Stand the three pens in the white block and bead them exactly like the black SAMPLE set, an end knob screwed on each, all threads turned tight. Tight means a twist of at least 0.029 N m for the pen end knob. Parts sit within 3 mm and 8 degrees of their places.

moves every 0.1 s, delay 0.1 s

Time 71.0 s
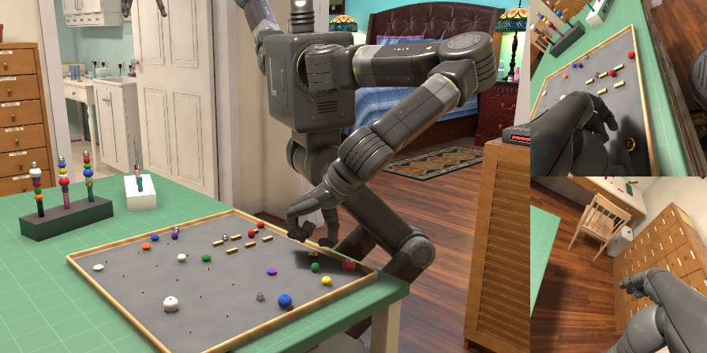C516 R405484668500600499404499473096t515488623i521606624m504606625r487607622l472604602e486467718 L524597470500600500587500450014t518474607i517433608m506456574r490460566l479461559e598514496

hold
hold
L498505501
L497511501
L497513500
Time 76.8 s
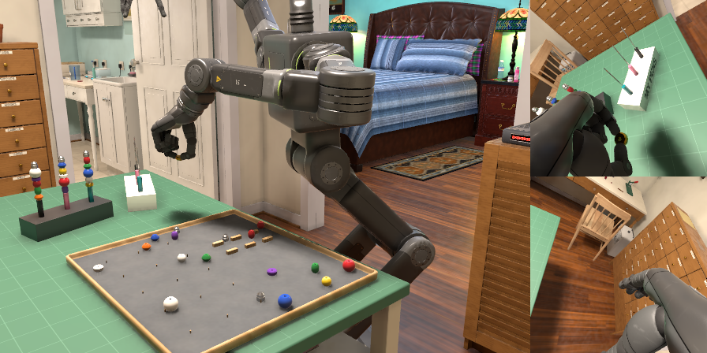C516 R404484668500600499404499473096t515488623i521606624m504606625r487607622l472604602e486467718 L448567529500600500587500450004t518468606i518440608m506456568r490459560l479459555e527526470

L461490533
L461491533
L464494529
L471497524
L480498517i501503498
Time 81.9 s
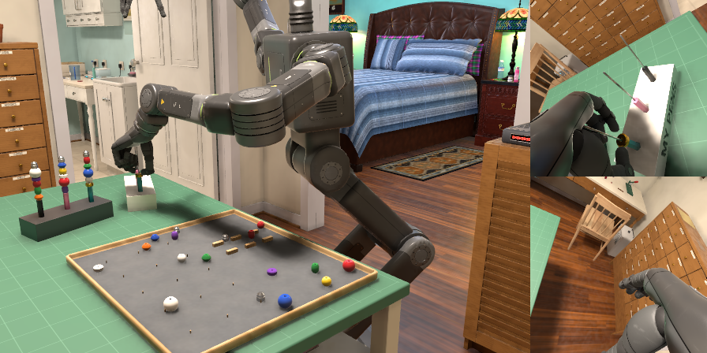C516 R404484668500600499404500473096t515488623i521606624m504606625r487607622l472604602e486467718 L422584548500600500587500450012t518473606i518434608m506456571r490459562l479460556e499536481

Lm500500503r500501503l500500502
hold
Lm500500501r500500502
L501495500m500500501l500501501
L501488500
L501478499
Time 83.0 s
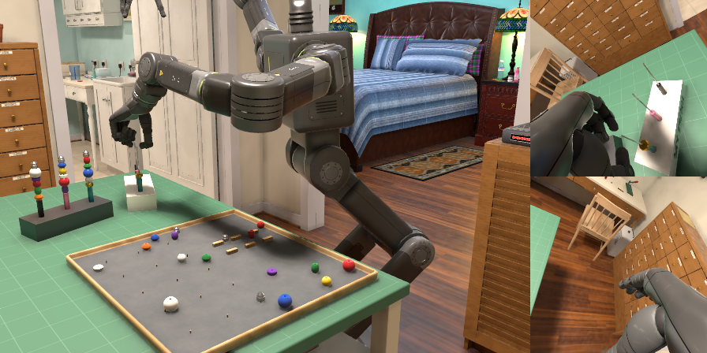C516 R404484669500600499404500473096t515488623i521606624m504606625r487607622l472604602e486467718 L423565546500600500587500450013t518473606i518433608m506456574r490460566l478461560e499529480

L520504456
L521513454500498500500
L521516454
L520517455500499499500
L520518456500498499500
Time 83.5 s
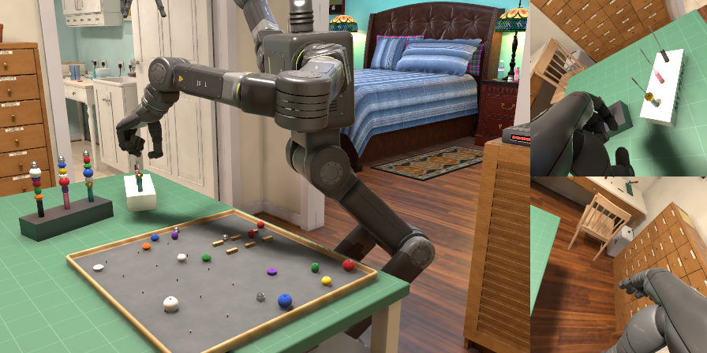C516 R404484668500600499404500473096t515488623i521606624m504606625r487607622l472604602e486467718 L435570522500600500588500452013t518473606i518433608m506456574r490460566l478461560e523528471

L520519456500498500500
L519519457500498500500
L519520456
L519520457500498500500
L519520457
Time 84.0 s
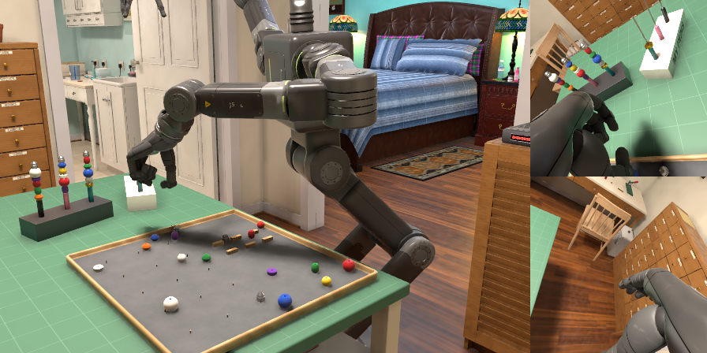C516 R405484668500600499404499473096t515488623i521606624m504606625r487607622l472604602e486467718 L446580499500600500590500456013t518473606i518433608m506456574r490460566l478461560e542526470

L519520457500498500500
L519520457
L519521457499499500500
L519522457499498500500
L517520462
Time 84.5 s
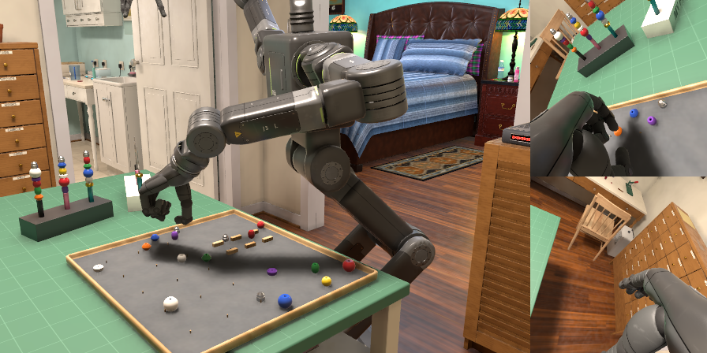C516 R405484668500600499404499473096t515488623i521606624m504606625r487607622l472604602e486467718 L457592476500600500591500458013t518473606i518433608m506456574r490460566l478461560e552523471

L514516469
L509511478
L505506488
L502502495
hold
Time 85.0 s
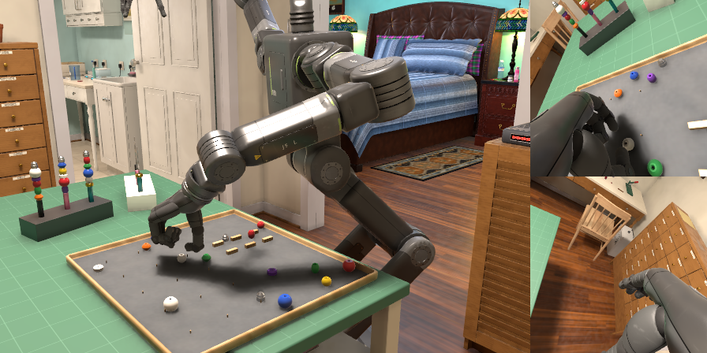C516 R405484668500600499404499473096t515488623i521606624m504606625r487607622l472604602e486467718 L462597466500600500591500459013t518473606i518433608m506456574r490460566l478461560e553523471

hold
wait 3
L498500501
hold
L499499501
hold
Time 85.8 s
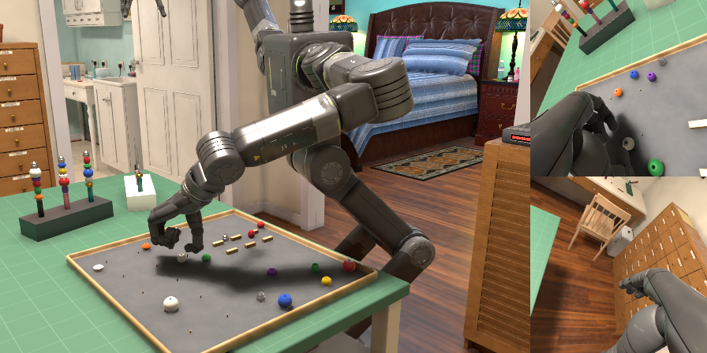C516 R405484668500600499404499473096t515488623i521606624m504606625r487607622l472604602e486467718 L462597466500600499591500459013t518473606i518433608m506456574r490460566l478461560e553523471

hold
L500505501
L501511501
L501513501
L500511500
L499508500
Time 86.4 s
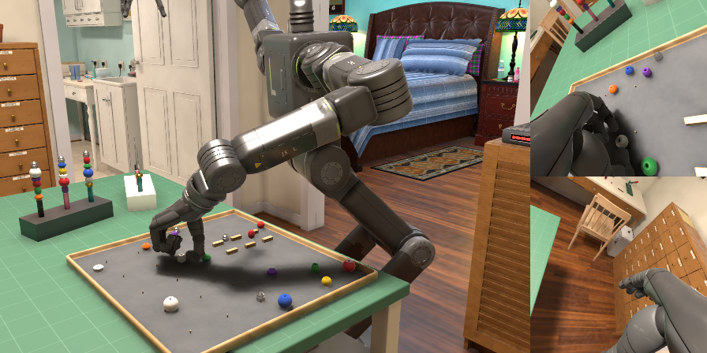C516 R405484668500600499404499473096t515488623i521606624m504606625r487607622l472604602e486467718 L462602466500600499591500459013t518473606i518433608m506456574r490460566l478461560e552524471

L499505500
hold
L500501501
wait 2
Lt500497500i500502501
Lt500495500i500504501
hold
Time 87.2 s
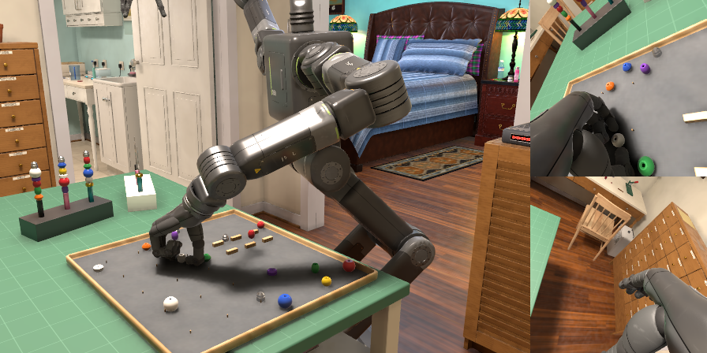C516 R405484668500600499404499473096t515488623i521606624m504606625r487607622l472604602e486467718 L462604466499600499591500459011t518472606i518434607m506456574r490460566l478461560e551525471

Lt500497500i501505500
Li501505500
Lt500499500i501505500
Lt500502500i499500500
Lt500499499i500501499m500500498r500499498l501499499
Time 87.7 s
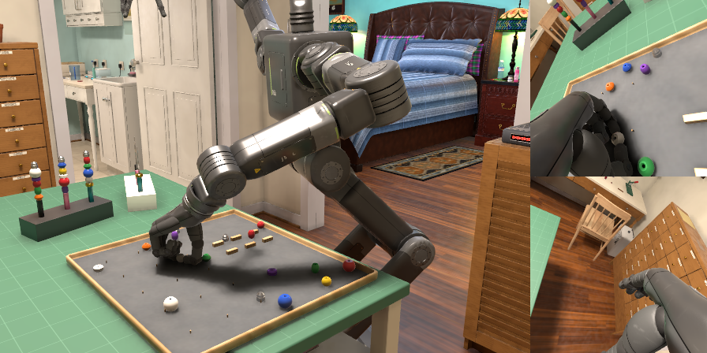C516 R405484668500600499404499473096t515488623i521606624m504606625r487607622l472604602e486467718 L462604466499600499591500459005t518468607i519440608m506456574r490460566l478461560e551525471

Lt500497498i500502498m500500497r500500497l501499497
Lm500500497
Lt501496498i501504499m500500497r500500497l501500497
Lm500500497r500500497
Lt500497499m500500497r500500497l500500498
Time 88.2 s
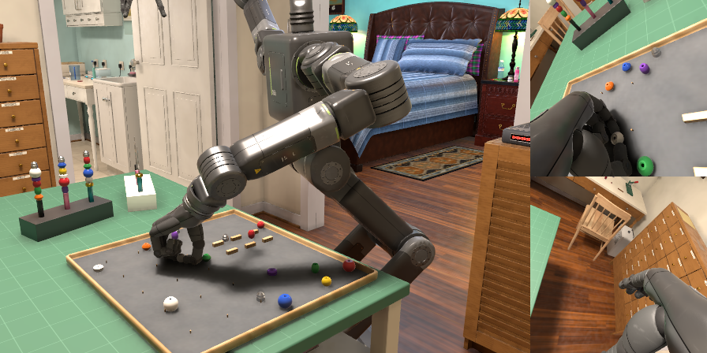C516 R405484668500600499404499473096t515488623i521606624m504606625r487607622l472604602e486467718 L462604466500600499591500459003t518467605i519440607m506456570r490460562l479460556e551525471

L500499500i500504499m500500497r500500497l500500498
L500496500m500500497l500500498
L499491501m500500497r500499497l500499498
L498484504
L496480509m500499497l500499498
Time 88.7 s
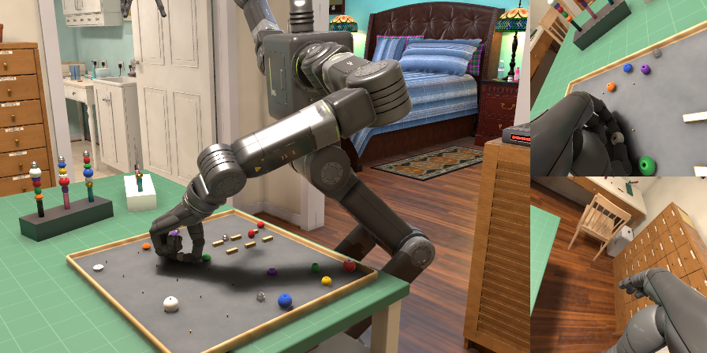C516 R405484668500600499404499473096t515488623i521606624m504606625r487607622l472604602e486467718 L462602466500600499591500459003t518467606i518440607m506456566r491460559l479460553e552525471

L490480523500499500500r499499499
L483482538
L480482545500499500500
L479480545500498500500r500499499l500499499
L479478544e483503498
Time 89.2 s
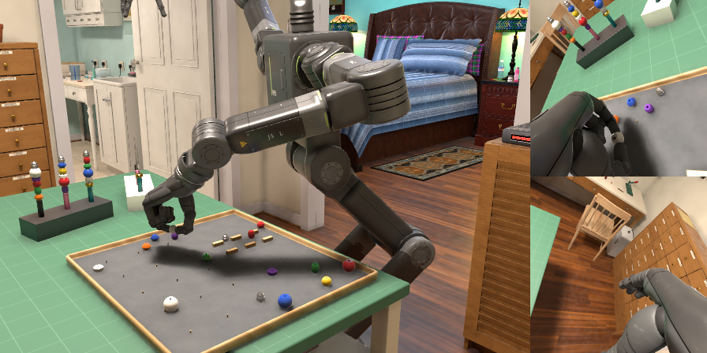C516 R405484668500600499404499473096t515488623i521606624m504606625r487607622l472604602e486467718 L454592482500600499592500460004t518467606i518440607m506455563r490459557l478459551e549525471

L480478544501498500500
L481477544501498500500
L481477544
L481477544500498500500
L481477543500498500500
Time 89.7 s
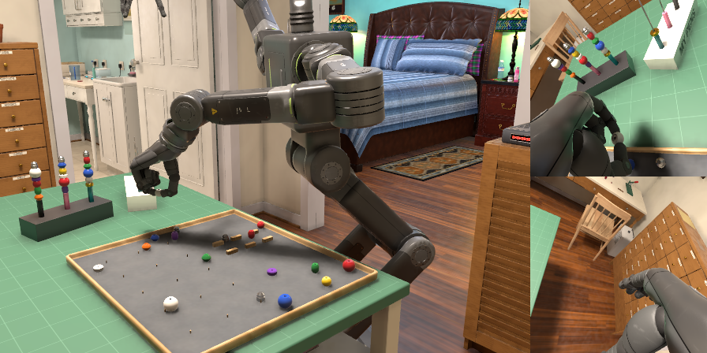C516 R405484668500600499404499473096t515488623i521606624m504606625r487607622l472604602e486467718 L443580505500600500593500463004t518467606i518440607m506455563r490458556l478458551e537527470

L481477544500498500500e462502504
L480478543500498500500e459500506
L480479544500498500500e457500509
L481480544e456500512
L481482545500499500500e453499516
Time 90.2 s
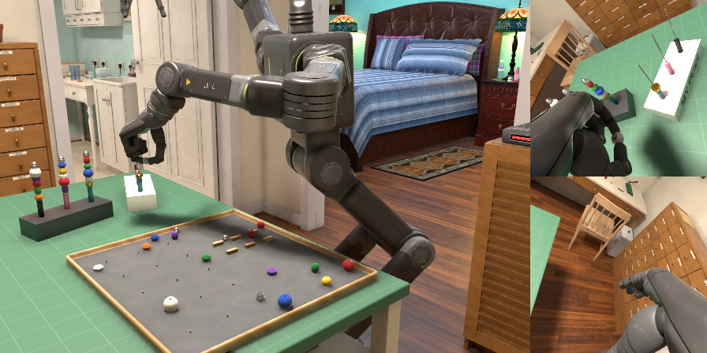C516 R404484668500600499404499473096t515488623i521606624m504606625r487607622l472604602e486467718 L432569528500600499594500466004t518467606i518440607m506455563r490458556l478458551e515528473

L481486544500498500500e455499518
L483490538
L487494530
L493498518
L497498509
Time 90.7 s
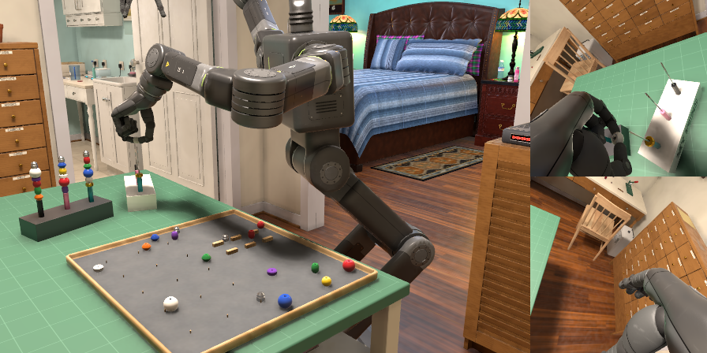C516 R404484669500600499404500473096t515488623i521606624m504606625r487607622l472604602e486467718 L423563547500600499595500468004t518467606i518440607m506455563r490458556l478458551e496528481

L499499502
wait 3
L501499500
hold
L502501499
L503504498
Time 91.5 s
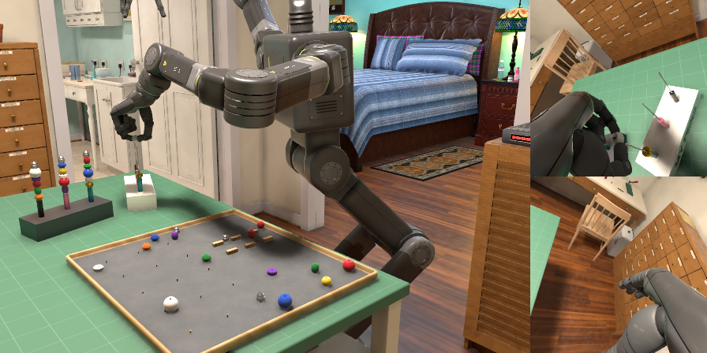C516 R404484669500600499404500473096t515488623i521606624m504606625r487607622l472604602e486467718 L422563549500600499595500468004t518467606i518440607m506455563r490458556l478458551e496528481

L503505498
L502505499
L501504499
L501504499
L500504500
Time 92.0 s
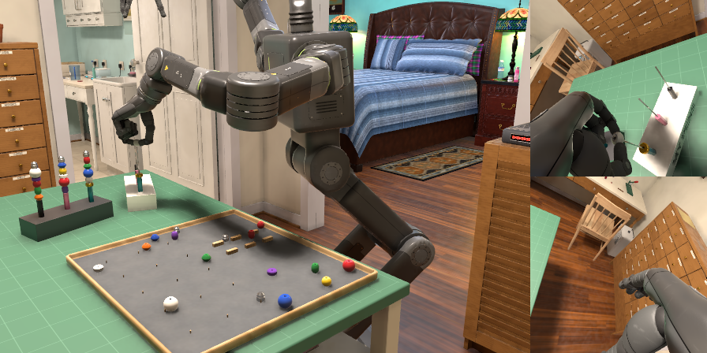C516 R404484668500600499404500473096t515488623i521606624m504606625r487607622l472604602e486467718 L423566548500600499595500468004t518467606i518440607m506455563r490458556l478458551e497529481

L500504500
L501503500
hold
hold
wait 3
L501499498
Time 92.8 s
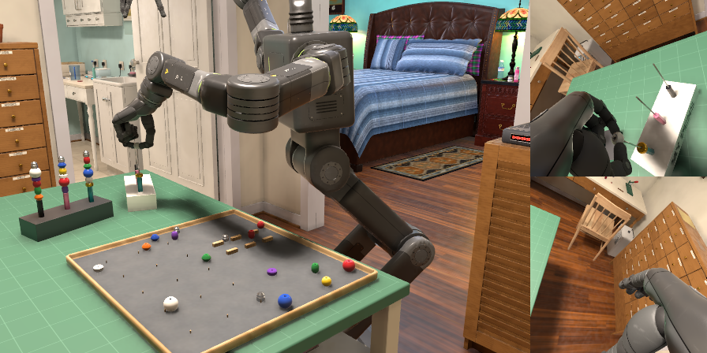C516 R404484668500600499404500473096t515488623i521606624m504606625r487607622l472604602e486467718 L423568548500600499595500468004t518467606i518440607m506455563r490458556l478458551e497530481

L502499498
hold
hold
hold
L500506499
L500513500
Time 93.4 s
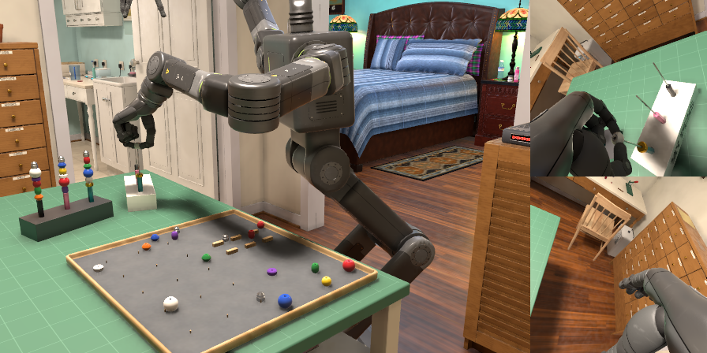C516 R404484668500600499404500473096t515488623i521606624m504606625r487607622l472604602e486467718 L423568548500600499595500468004t518467606i518440607m506455563r490458556l478458551e497530481

L500521500
L499526500
L500526500
L500521500
L500514500e500503501
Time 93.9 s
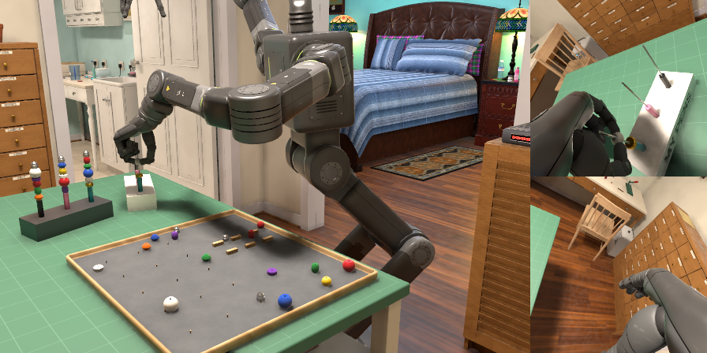C516 R404484668500600499404500473096t515488623i521606624m504606625r487607622l472604602e486467718 L423579548500600499595500468004t518467606i518440607m506455563r490458556l478458551e498535481

L500508500
hold
hold
hold
Lt501498499r500499500
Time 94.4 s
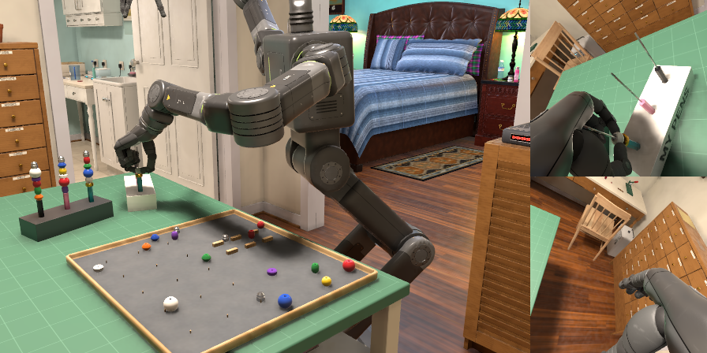C516 R404484668500600499404500473096t515488623i521606624m504606625r487607622l472604602e486467718 L423583548500600499595500468004t518467606i518440607m506455563r490458556l478458551e498536482

Lt500499500i500501500
Lt500501500i500499500r500501500
Lt500502500r500501500
Lt500502500i500498499
Lt500503501i500498500
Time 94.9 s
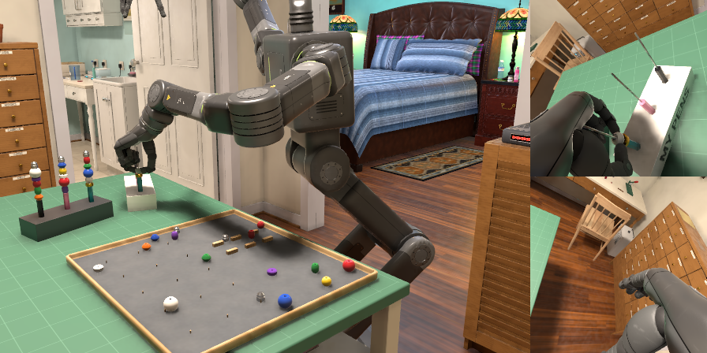C516 R404484668500600499404500473096t515488623i521606624m504606625r487607622l472604602e486467718 L423583548500600499595500468006t518469606i518439607m506455563r490458556l478458550e498536481

Lt499505500i499494500m500500502r500500501l500501501
Lt499506501i499493501m500501506r500501504l500501503
Lt499505500i499494500l501503504
Lm500500506r500501507l501502505
Lm500500506l500501503
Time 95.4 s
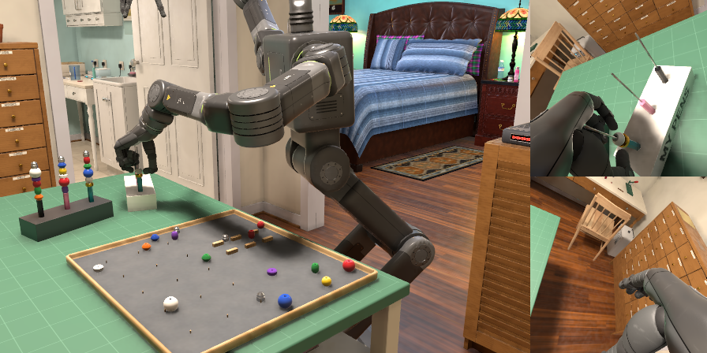C516 R404484668500600499404500473096t515488623i521606624m504606625r487607622l472604602e486467718 L422583548500600499595500468017t517476607i517431608m506456569r490460561l479461555e498536481

Lr500500504l500500502
L501498500r500500502l500500502
L501491500r500500502
L501482500l501500502
L501471499
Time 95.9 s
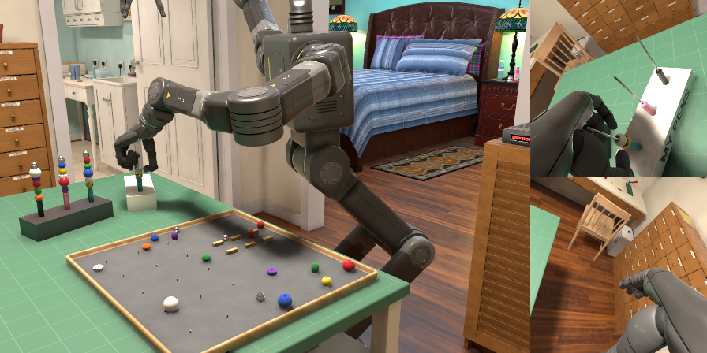C516 R404484668500600499404500473096t515488623i521606624m504606625r487607622l472604602e486467718 L423580549500600500595500468017t517476607i517431607m506456574r490460566l479461558e498535481

L502463498l500500501
L507459490500498500500l500500501
L513463480500497500500
L522473467500496500500
L528484458500495499500
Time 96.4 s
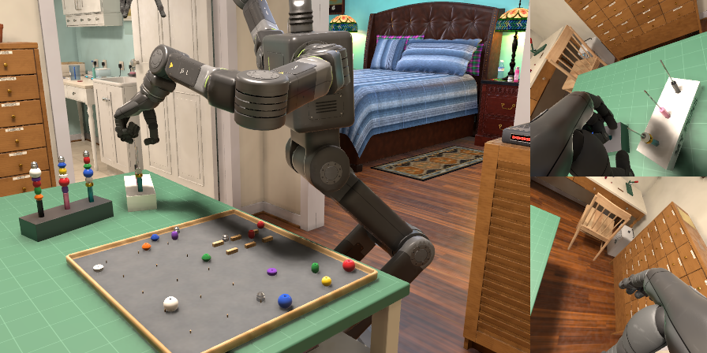C516 R404484669500600499404500473096t515488623i521606624m504606625r487607622l472604602e486467718 L428562541499600499596501472017t517476607i517431607m506456574r490460566l479461559e505527477

L532493453500493499500
L532499452500492500500e556492483
L532503453500492500500e558492487
L531506453500492499500e559492491
L531509454500492499500
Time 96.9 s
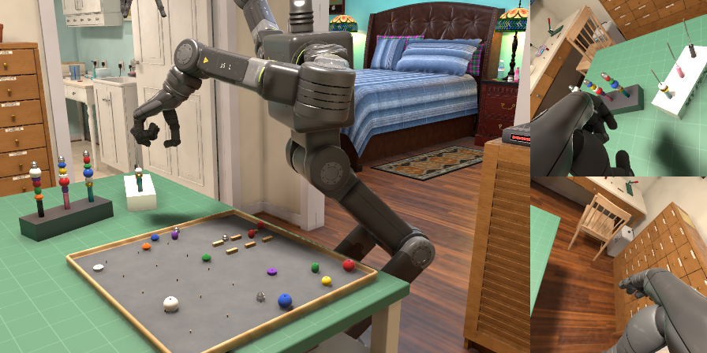C516 R405484668500600499404500473096t515488623i521606624m504606625r487607622l472604602e486467718 L445561517500600499599500485017t517476607i517431607m506456574r490460566l479461559e534523470

L531511454500491500500
L530512454500491500500
L529513455500491500500
L529515455500490499500
L529516455500490499500
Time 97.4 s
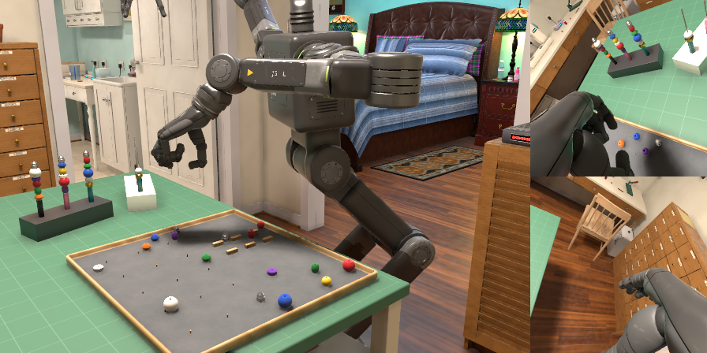C516 R405484668500600499404499473096t515488623i521606624m504606625r487607622l472604602e486467718 L462568493500600500600500502017t517476607i517431607m506456574r490460566l479461559e562518473

L529516456500490500500e537492513
L529517456500490500500e534492514
L529517455500490500500e527491513
L529519456500491499500e524491512
L528518456499491500500e518492510
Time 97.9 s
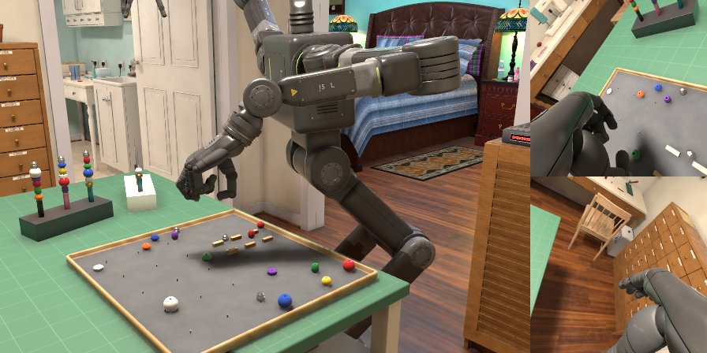C516 R405484668499600499404499473096t515488623i521606624m504606625r487607622l472604602e486467718 L478577470500600500598500520017t517476607i517431607m506456574r490460566l479461559e578513481

L529520456499491500500e515495509
L528518456500491500500
L529519456500491500500
L528519457500492500500
L528519457499492499500
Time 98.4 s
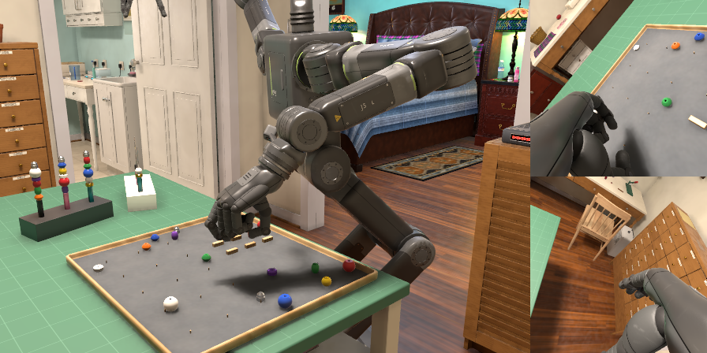C516 R405484668500600499404499473096t515488623i521606624m504606625r487607622l472604602e486467718 L495588447500600500594500535017t517476607i517431607m506456574r490460566l479461559e583511484

L528519456499493499500
L528518457500493500500e499512498
L523514464500495500500e500513499
L518509472499496500500
L511505483
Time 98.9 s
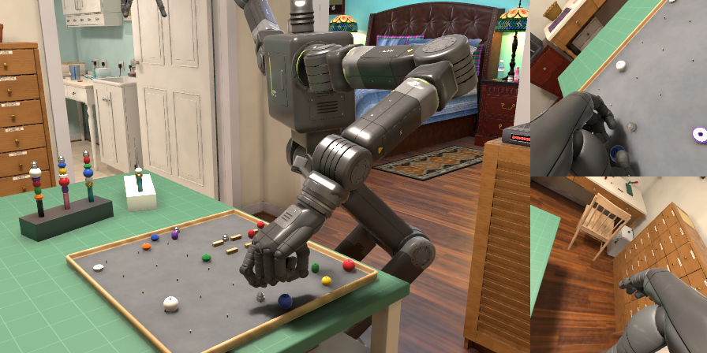C516 R405484668500600499404499473096t515488623i521606624m504606625r487607622l472604602e486467718 L509597427500600500589500545017t517476607i517431607m506456574r490460566l479461559e583516483

L505502492
hold
L499499500
hold
hold
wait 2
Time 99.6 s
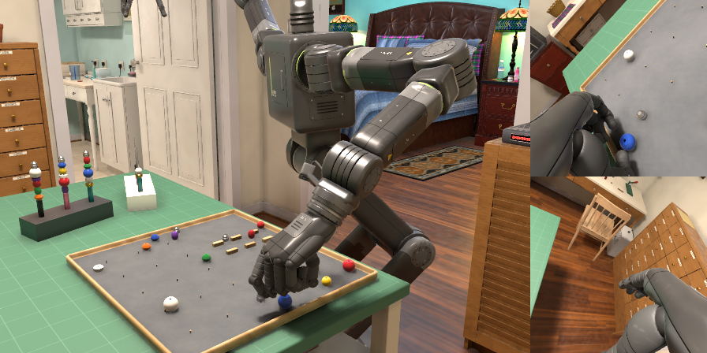C516 R405484668500600499404499473096t515488623i521606624m504606625r487607622l472604602e486467718 L510597425500600499589500545017t517476607i517431607m506456574r490460566l479461559e583517483

L497499501
hold
hold
L499499501
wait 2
L499504501
L500510501
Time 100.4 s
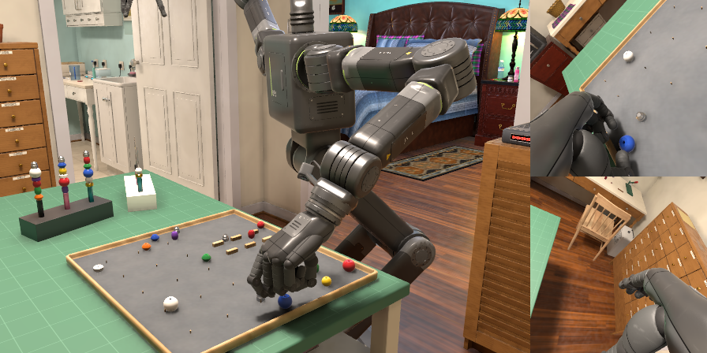C516 R405484668500600499404499473096t515488623i521606624m504606625r487607622l472604602e486467718 L510597425500600499589500545017t517476607i517431607m506456574r490460566l479461559e582517483

L499512501
L499511501
L499508501
L499505501
L499503500
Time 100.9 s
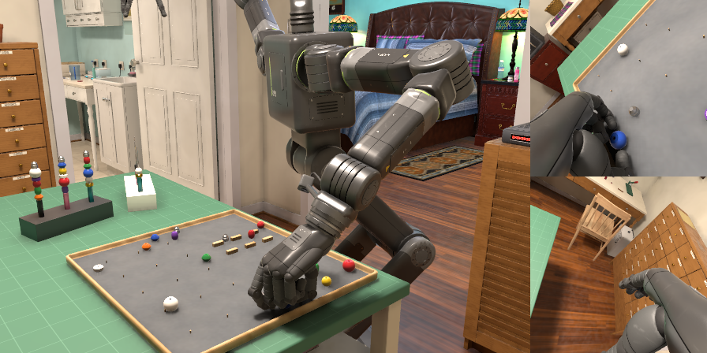C516 R405484668500600499404499473096t515488623i521606624m504606625r487607622l472604602e486467718 L510603426500600500589500545017t517476607i517431607m506456574r490460566l479461559e581518482

L499501500
hold
hold
Lt501495500i501504501
hold
Li501505501
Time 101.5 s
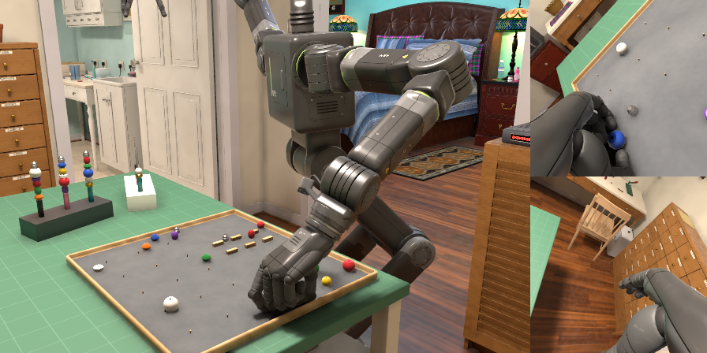C516 R405484668500600499404499473096t515488623i521606624m504606625r487607622l472604602e486467718 L510604425500600499589500546013t517473607i518433608m506456574r490460566l479461559e581518482

Lt500498500i500505500
Li500505500
Lt500498500i500505500
Lt500501499i500501499
Lt500498498i500502498m500500498r500500498l500499498
Lt500497498i500503498m500500497r500500497l501500497
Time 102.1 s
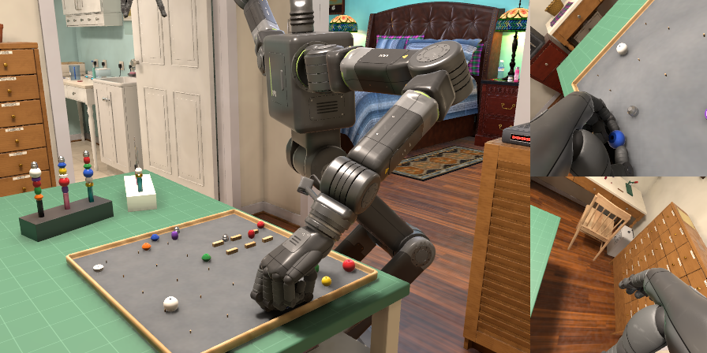C516 R405484668500600499404499473096t515488623i521606624m504606625r487607622l472604602e486467718 L510604425500600499589500545009t517472606i518438607m506456574r490460566l479461559e581518482

Lt500496499i500504499m500500497l501500497
Lm500500497r500500497l501500497
Lt500497499m500500497r500500497
Li501505499m500500497l500500498
L499498500m500500497r500500497l500500498
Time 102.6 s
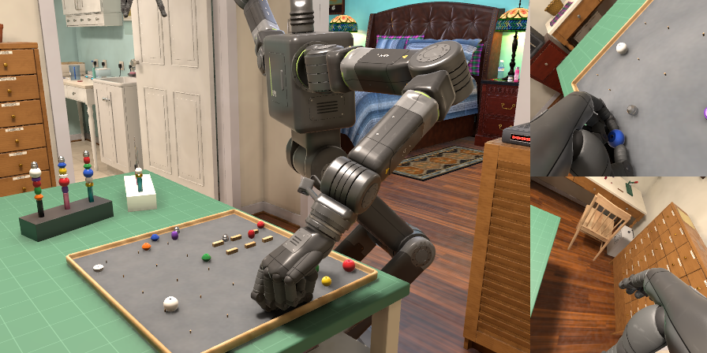C516 R405484668500600499404499473096t515488623i521606624m504606625r487607622l472604602e486467718 L510604426500600499589500545007t518469606i518438607m506456569r491460561l479461555e581518482

L499494500
L498489501m500500497r500500497l500499498
L497483505
L491480513
L481481527500502500500m500499498r499499499l500499499
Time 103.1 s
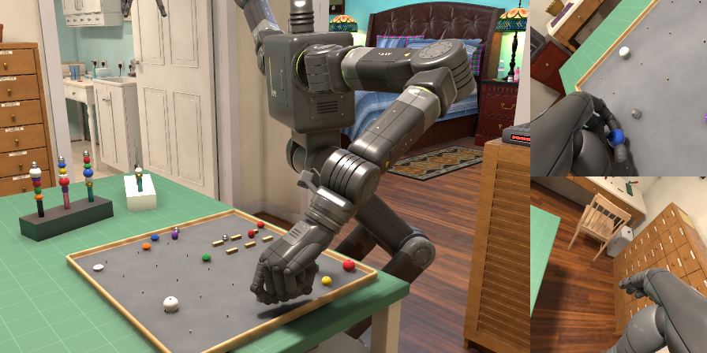C516 R405484668500600499404499473096t515488623i521606624m504606625r487607622l472604602e486467718 L509599427500600499589500546007t518469606i518438608m507456565r491460558l479460552e583515483

L473484538500504499500
L470486543500505500500
L470486544501505500500i501506497r500499499l500499499e499494500
L471486543501505500500e499500499
L470486543500506500500
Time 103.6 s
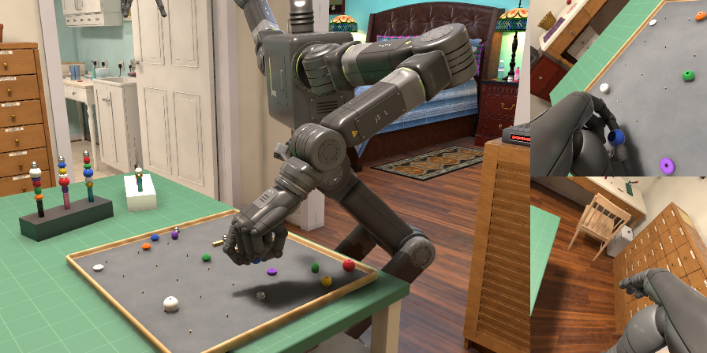C516 R405484668500600499404499473096t515488623i521606624m504606625r487607622l472604602e486467718 L495591446500600500592500539007t518469606i518438608m507455563r490459557l478458551e582511483

L470487543500506500500t500498499r500498499
L471488543501506500500
L470488543501507500500
L470488543500507500500
L471487543500507500500
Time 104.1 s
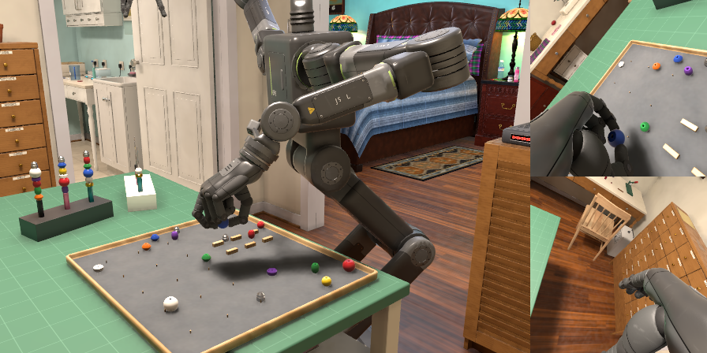C516 R405484668500600499404499473096t515488623i521606624m504606625r487607622l472604602e486467718 L481585466500600500596500529007t518469606i518438608m507455563r490457556l478458551e578512481

L471487542500507500500
L471488542501507500500
L471488543501507500500
L471487543500507500500
L470487543500507500500
